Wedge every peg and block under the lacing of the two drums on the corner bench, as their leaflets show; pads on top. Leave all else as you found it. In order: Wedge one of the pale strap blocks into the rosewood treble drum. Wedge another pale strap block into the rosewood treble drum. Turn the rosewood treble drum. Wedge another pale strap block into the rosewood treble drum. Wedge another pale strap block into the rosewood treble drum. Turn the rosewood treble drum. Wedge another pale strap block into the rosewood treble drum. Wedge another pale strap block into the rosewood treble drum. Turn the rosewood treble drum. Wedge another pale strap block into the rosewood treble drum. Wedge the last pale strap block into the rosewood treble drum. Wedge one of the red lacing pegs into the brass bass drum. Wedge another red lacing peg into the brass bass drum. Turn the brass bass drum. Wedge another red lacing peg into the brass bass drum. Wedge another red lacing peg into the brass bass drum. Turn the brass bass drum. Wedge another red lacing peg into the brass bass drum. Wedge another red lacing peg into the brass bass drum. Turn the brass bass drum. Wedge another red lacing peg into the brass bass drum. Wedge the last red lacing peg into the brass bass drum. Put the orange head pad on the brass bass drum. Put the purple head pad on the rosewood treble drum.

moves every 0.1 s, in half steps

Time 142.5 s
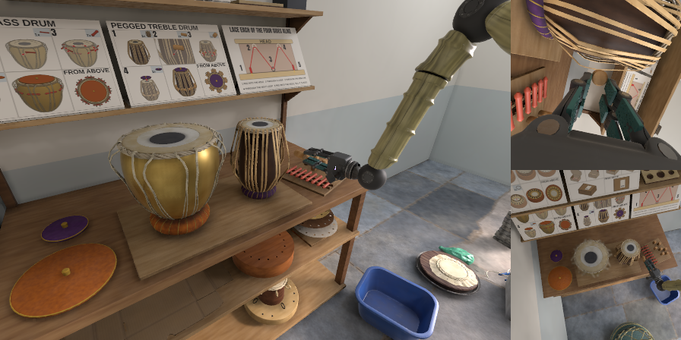C527 R554599471429501570500400501025e641487432

hold
hold
hold
R501500498
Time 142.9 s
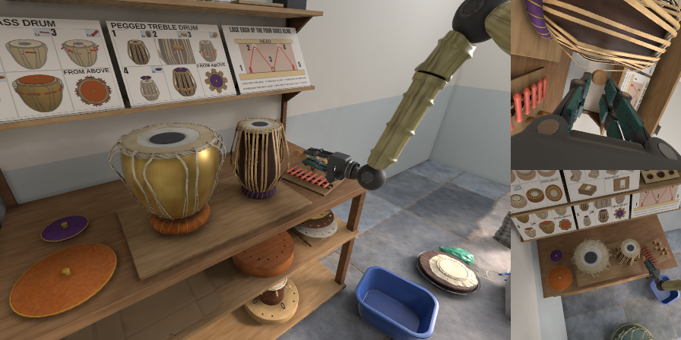C527 R554599471429500570500400500025e641488432

R500500500
R498500499
hold
hold
hold
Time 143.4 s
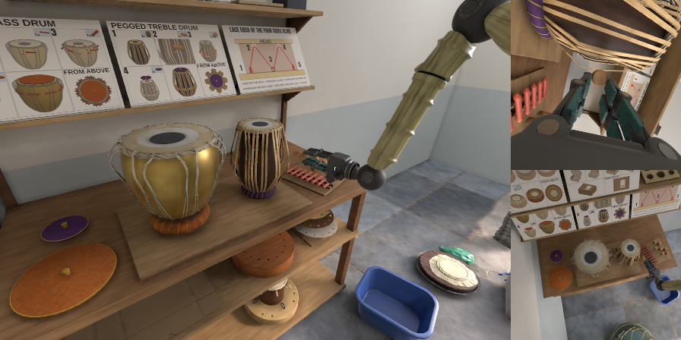C527 R554599471429500570500400500025e641488432

R490504505500498500500
R479508511
R468508516e485512501
R463504518e483510500
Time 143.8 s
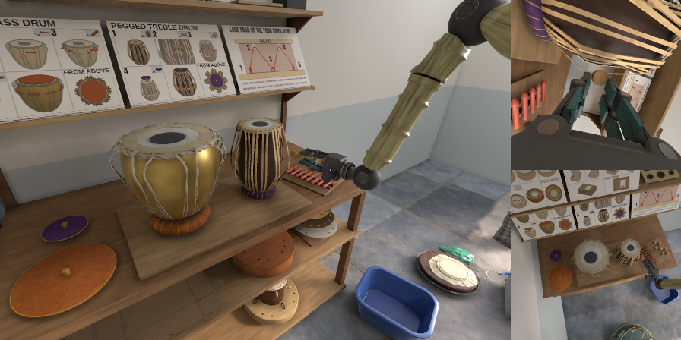C527 R551601473428500569500400500025e638490432

R464502516
R465502515
R470502519
R476500523
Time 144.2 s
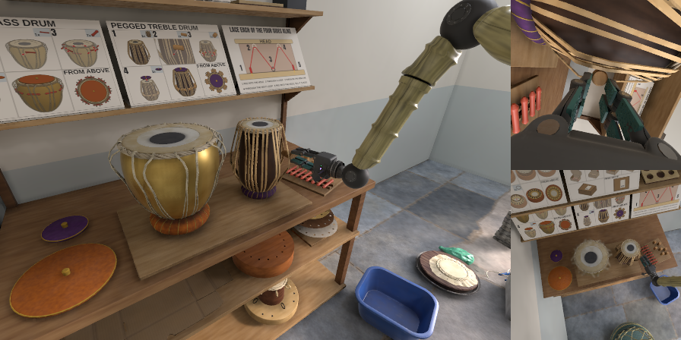C527 R543601478428500570500400500025e634492432

R479502527
R481506529e495512502
R481514527
R485520524
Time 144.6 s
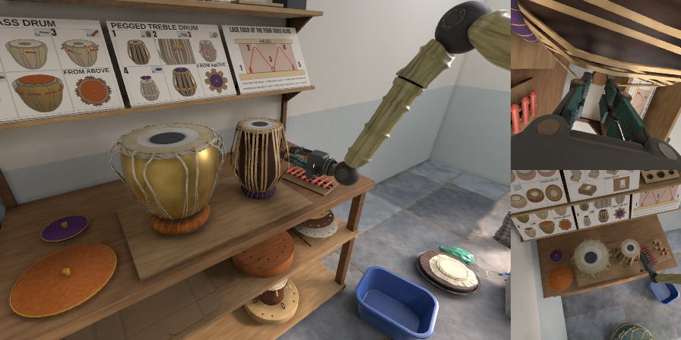C527 R538603484428500569500400500025e631495432

R489526519
R493532512
R496536505
R498534499
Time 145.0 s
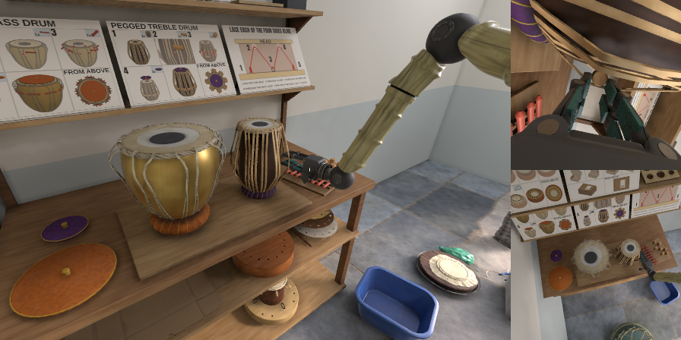C527 R536610487428500569500400500025e627501433

R499520497
hold
R503502499501500498500
hold
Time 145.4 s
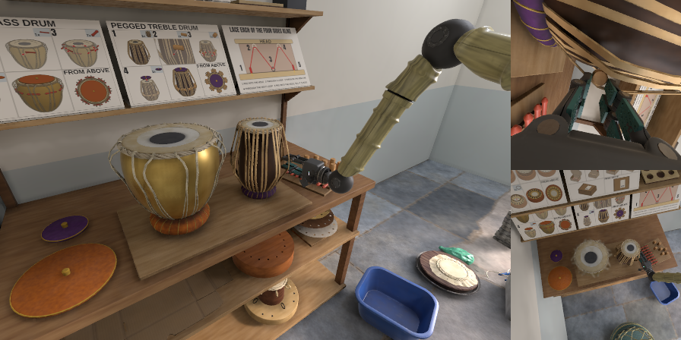C527 R536613487428500569500400500025e626503433

R500500500500500500513
hold
hold
hold
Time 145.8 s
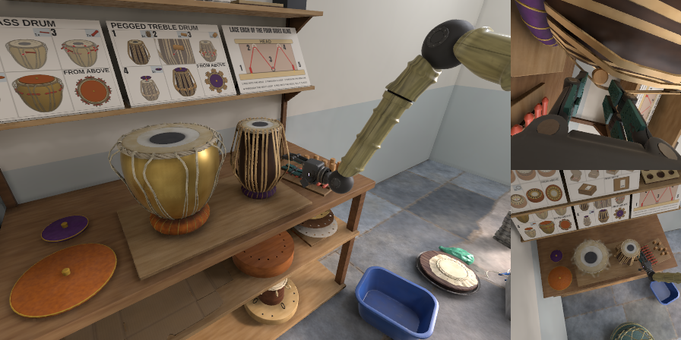C527 R536613487428500569500400500038e626503433

R503498497
R518498485e518496504
R539498474e530490507
R565490481e544480508
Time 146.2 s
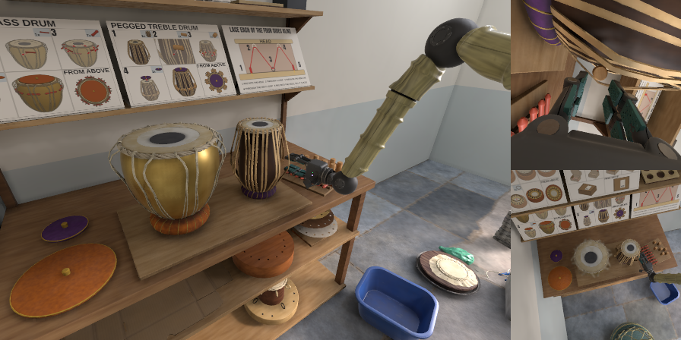C527 R540613484428500569500400500038e630502434

R582482498498500499500e561470508
R586486515485502494500e573454504
R583494529470506489500e580438498
R572498537456510486500
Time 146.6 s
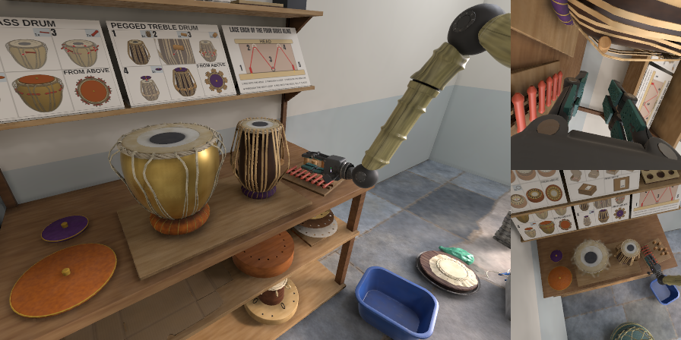C527 R556611486429508570497400508038e644493434

R562504540451514484500
R556506540449514483500
R557508541449516483500e546442481
R561506542447518482500
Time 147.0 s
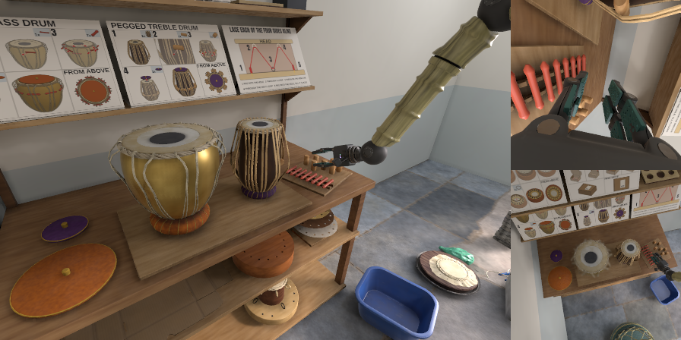C527 R571612496440545567488413547038e656480431

R559506541448518485500
R559506541448520485500
R559506541448522485500
R559506541450524486500
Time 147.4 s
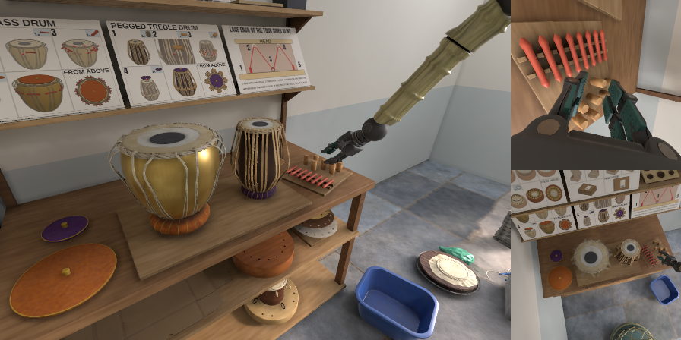C527 R585614506455573551489439578038e660473428

R561506544452526486500
R559506543454526487500
R559504543452528486500
R559506541453528489500
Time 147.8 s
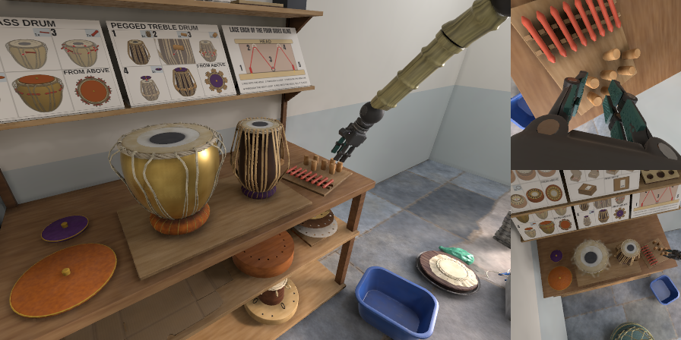C527 R598615515471591528503472596038e656474428

R556504540457526490500e466542517
R549504533465522491500e470542517
R531502524475516493500
R517502511487510495500
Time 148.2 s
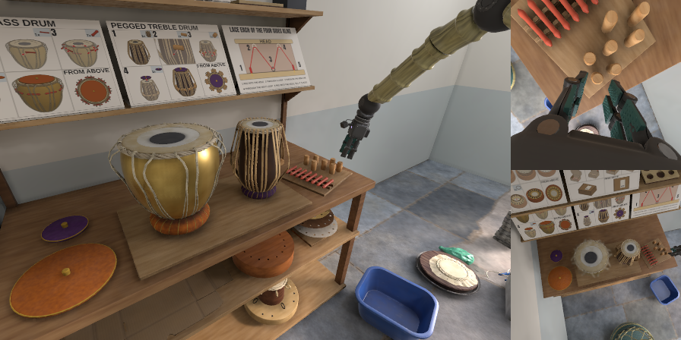C527 R608616522479598506518498598038e652482432

hold
R499498497
hold
R498502499
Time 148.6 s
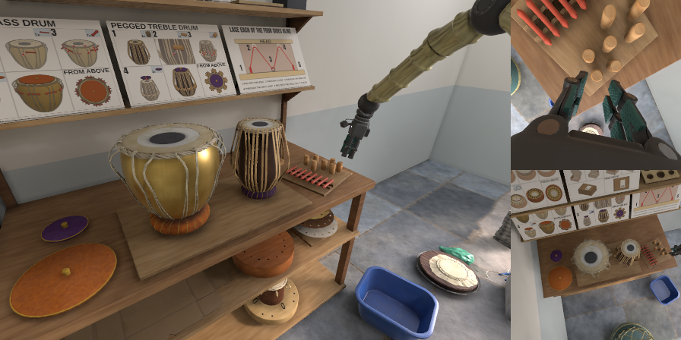C527 R609616523480598505520500598038e651483432

R498516499
R498532499
R498538499
R498536499
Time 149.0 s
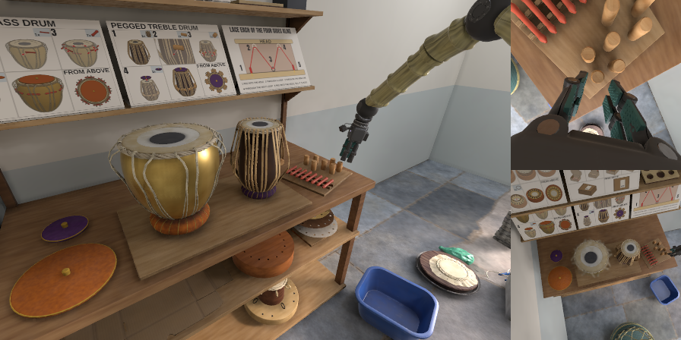C527 R609621523480598504520500598038e650487433

R499534497
R499528497
R501518498
hold
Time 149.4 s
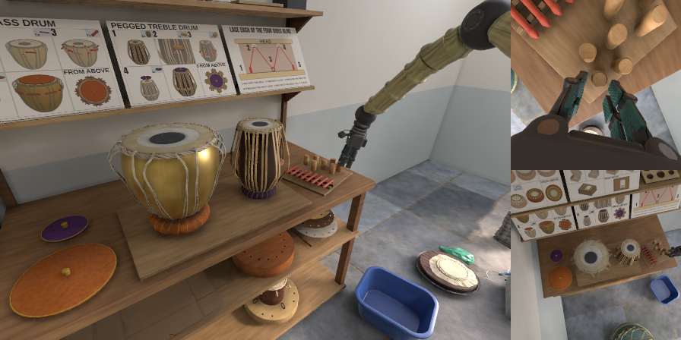C527 R609629523480598504520500598038e649492435

hold
hold
hold
R498498499500500500476
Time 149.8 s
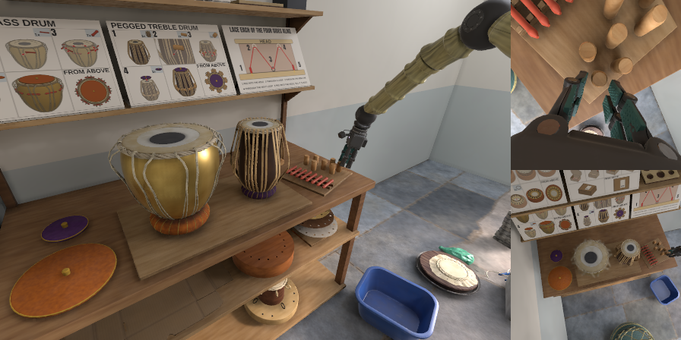C527 R609628523480598505520500598038e650492435

hold
hold
hold
R501494498
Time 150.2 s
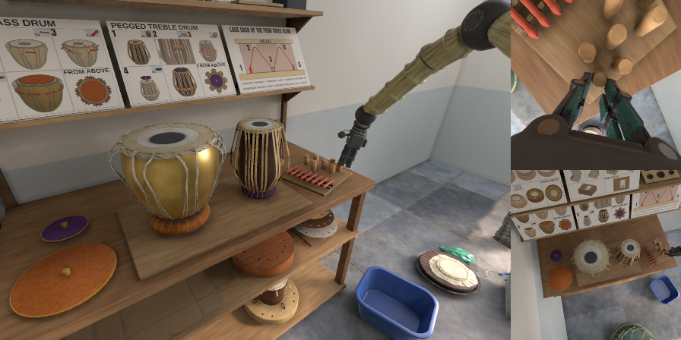C527 R608628523480598505520500598025e649492435

R501472498
R499444497
R493424489502500501500
R488422476505500504500
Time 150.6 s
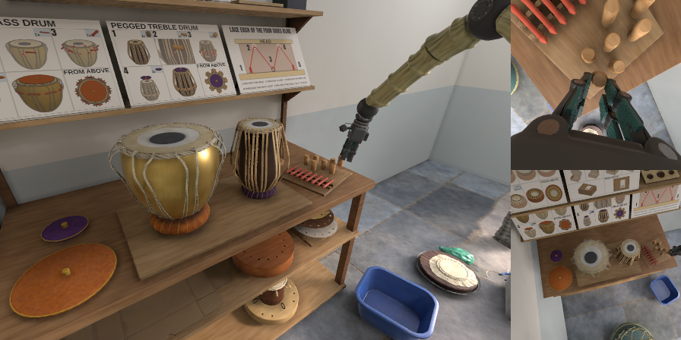C527 R608618522479598505520499598025e651484432

R476444444512504509500
R465470417520508514500
R453484402527508514500
R447488401529506509500
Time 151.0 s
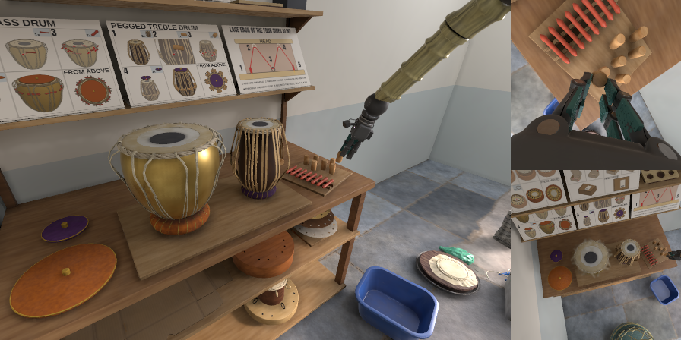C527 R601610507471594521525487596025e656466424

R443490406530506505500
R440490409532506501500
R437490412534502495500e388454446
R431488415538502491500e363464438
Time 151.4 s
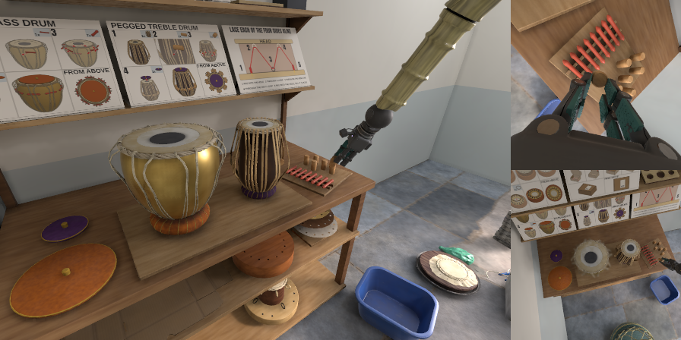C527 R590609489471587541529468590025e640454414

R428488418542500486500e354478433
R427488422543498482500e356492434
R423490425546498481500e365510439
R420490428548498479500e378526448
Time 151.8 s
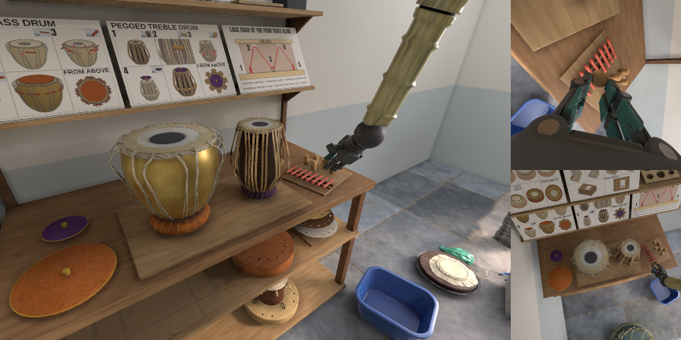C527 R573606469480570568522435573025e611452400

R417490431548498479500e395540461
R416490433550500480500e407554474
R414490434552502481500e414568485
R413490436554504482500e414584489
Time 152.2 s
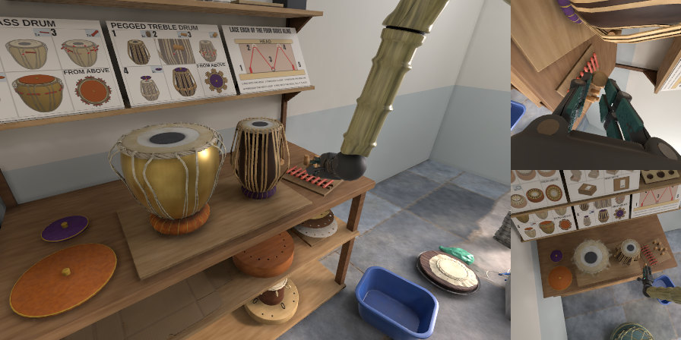C527 R555603454489543590510411544025e590462394

R412488438555508484500e394592465
R414488438554508488500e376592431
R426490447547508490500e391580425
R444494460534506494500e425564444
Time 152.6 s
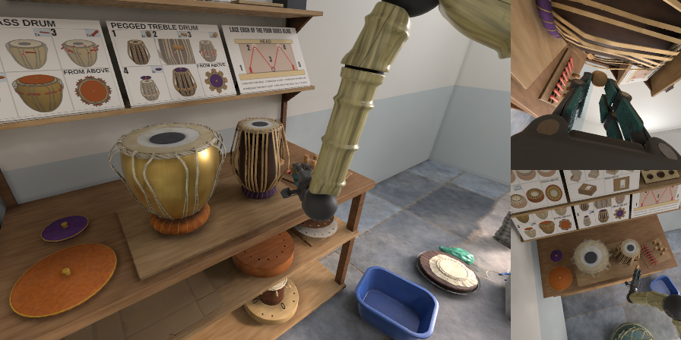C527 R538601441497508600501400508025e567479382

R470498483518502496500
R491500497
hold
R498500499
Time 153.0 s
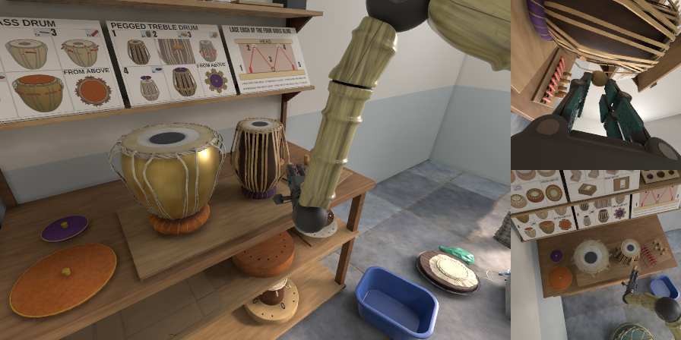C527 R535600438498500600500400500025e563483378

hold
hold
hold
R502500501
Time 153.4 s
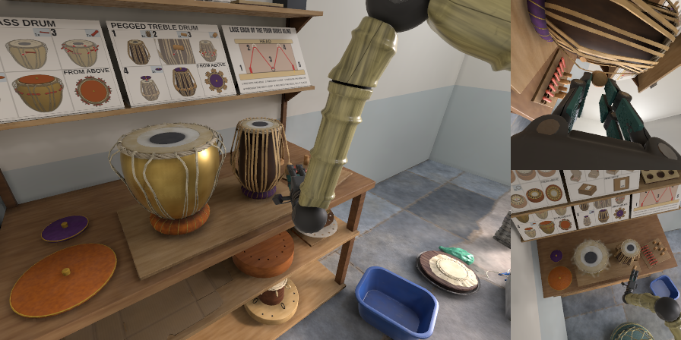C527 R534601438498500600500400500025e563483378

hold
hold
R500500500502502501500
hold
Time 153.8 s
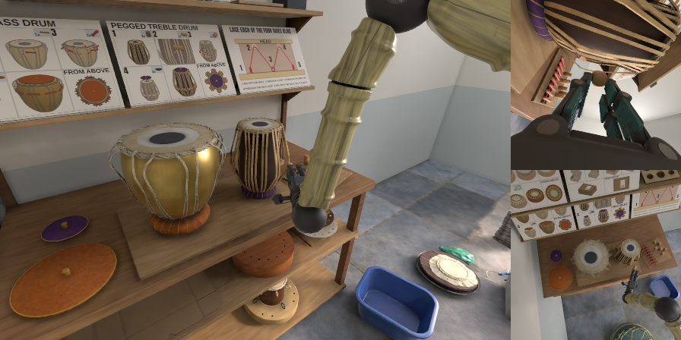C527 R535601438499499600500400499025e563484378

R499502508500500500500
R500502523
R498504535
R492504540
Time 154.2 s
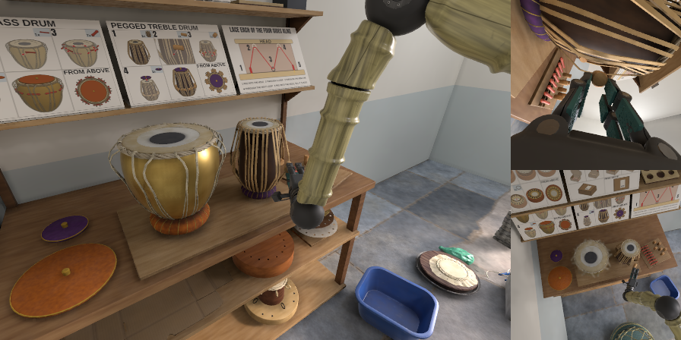C527 R534602444499499600500400499025e563485380

R488502538
R486502537
R491502535
R498502535
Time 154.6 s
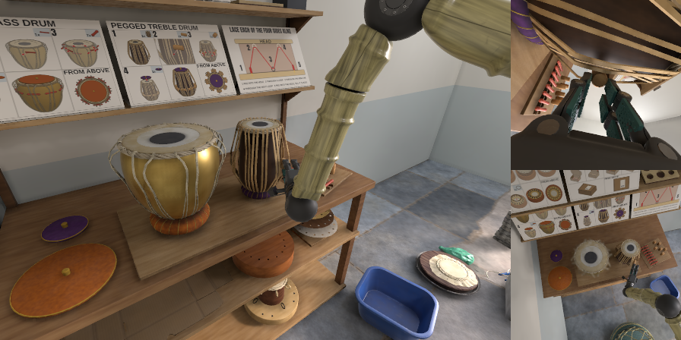C527 R532602451499499600500400499025e564487383

R502504535
R505504534
R507508533
R508516531
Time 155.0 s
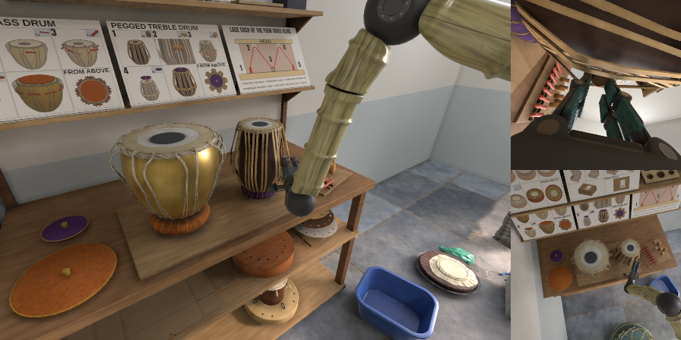C527 R533603459499499600500400499025e566489386

R505526525
R504532518e503532520
R503536510
R500536504
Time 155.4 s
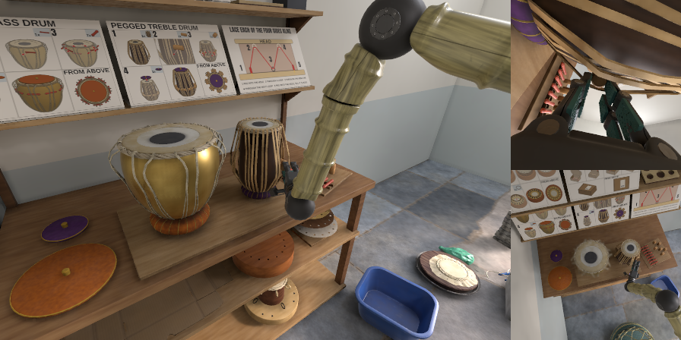C527 R534611463499499600500400499025e566495390

R500530500
R499514497
R501504498
hold
hold
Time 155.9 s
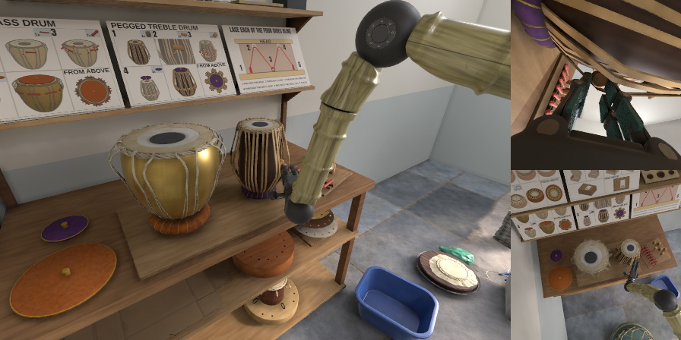C527 R533614463499499600500400499025e565499390

R501502498498500499513
hold
hold
hold
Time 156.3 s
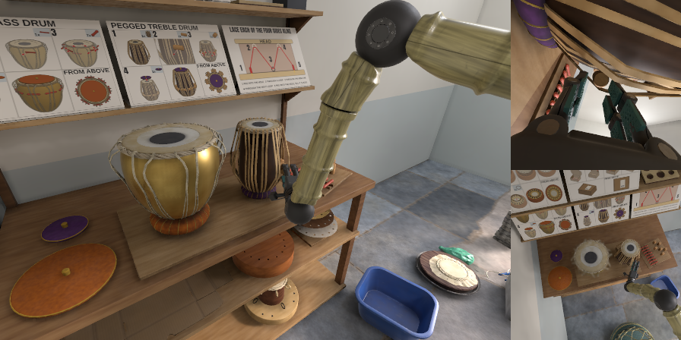C527 R533614463499500600500400500038e565499390

R503498486
R507498464
R522492446
R546484438
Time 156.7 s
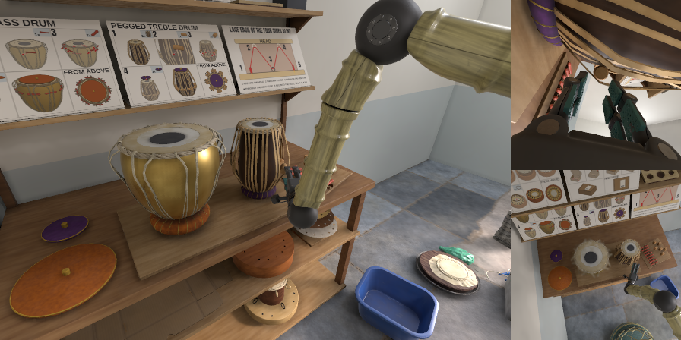C527 R536614456499500600500400500038e564497388

R548478439500500513500
R530478443499498532500e518472509
R500480453498496544500
R476482461498496552500
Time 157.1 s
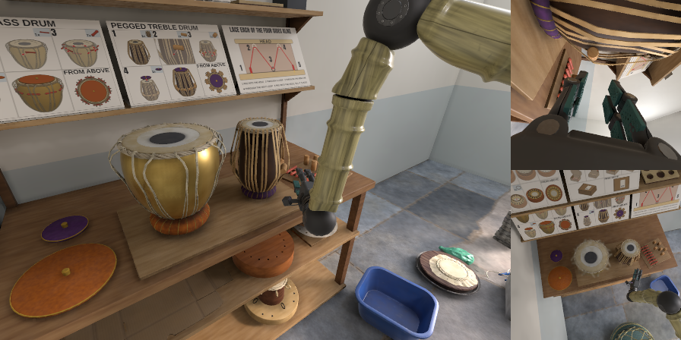C527 R543610445497501600515401501038e567490388

R459478466498498557540
R454474468498498557540
R453474472498498557540
R451474476498500557540
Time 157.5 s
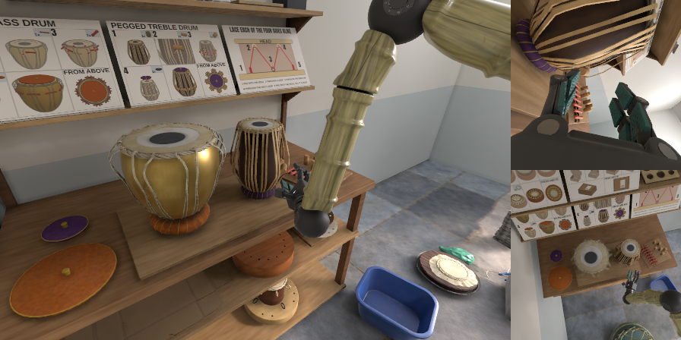C527 R533604437494501600559419504073e570488391

R451474484498502557539
R450476490499502555500
R452480497499502555500e516514525
R453482506501504556500
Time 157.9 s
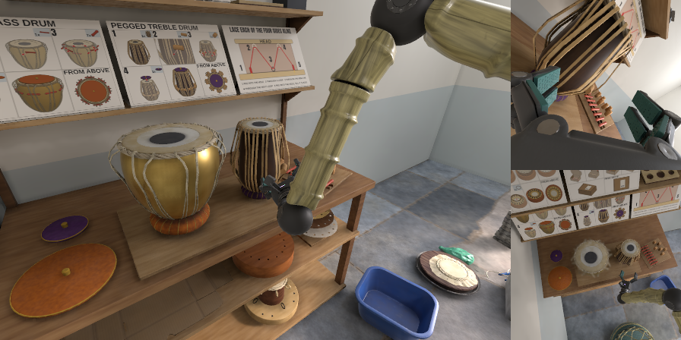C527 R522599434496501600587451504112e573489395

R456488520501504556500
R457492529501504556500
R465496532502504548500
R476500530501502537500
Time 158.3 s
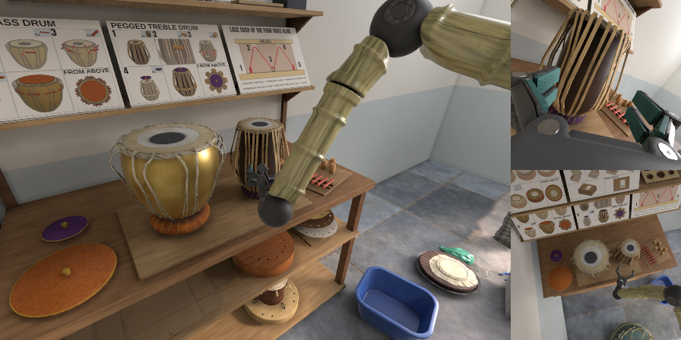C527 R513597440501500600599490499112e576495401

R485500522502502524500
R494500511500500511500
hold
hold
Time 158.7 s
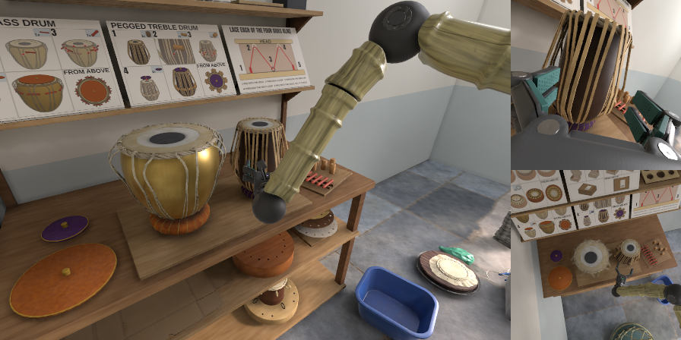C527 R511597443502500600600501498112e577498402

hold
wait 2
R499498497
hold
R501500498
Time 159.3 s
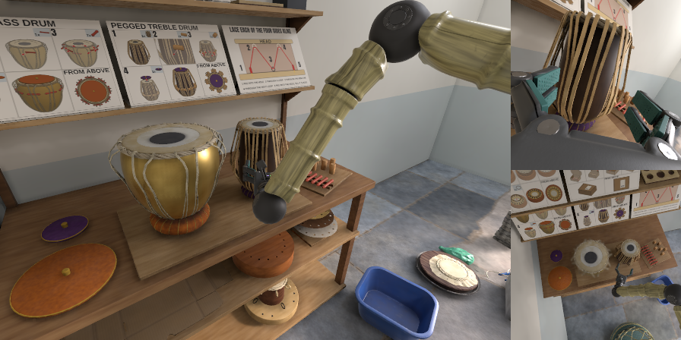C527 R511597443501500600600501499112e577497402

hold
hold
R500498517
R500498534
R502500541
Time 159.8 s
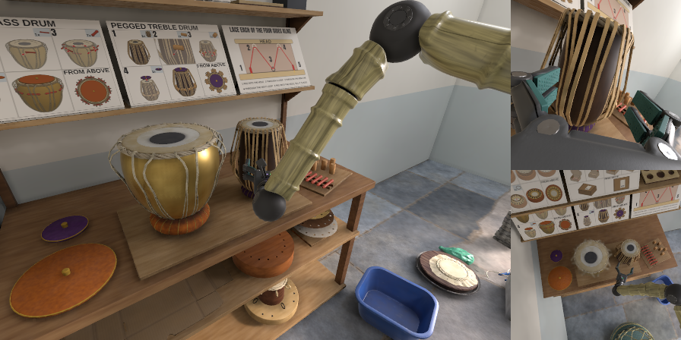C527 R511597446501500600600501499112e578497403

R502500539
R501500537
R501498530
R500500517
